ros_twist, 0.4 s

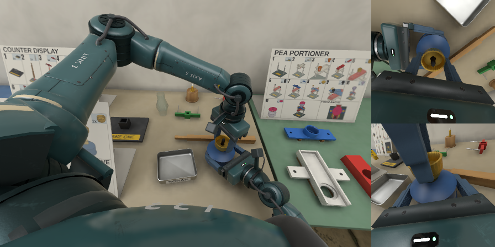R 437 113 34, 40 88 -24, 91 -41 0, 96. L 436 108 92, 0 0 -100, 46 89 0, 54. Base. Head 32 46. Camera 97 43 510, 59 37 -72, 54 -84 0

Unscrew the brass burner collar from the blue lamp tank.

right_twist: {linear: {x: 0.000, y: 0.000, z: 0.000}, angular: {x: 0.00, y: 0.00, z: 0.00}}
right_gripper: {position: 0.084}
left_twist: {linear: {x: 0.001, y: 0.001, z: 0.003}, angular: {x: 0.00, y: 0.01, z: 2.08}}
left_gripper: {position: 0.044}
cmd_vel: {linear: {x: 0.000, y: 0.000}, angular: {z: 0.000}}
head: {pan: 0.00, tilt: 0.00}
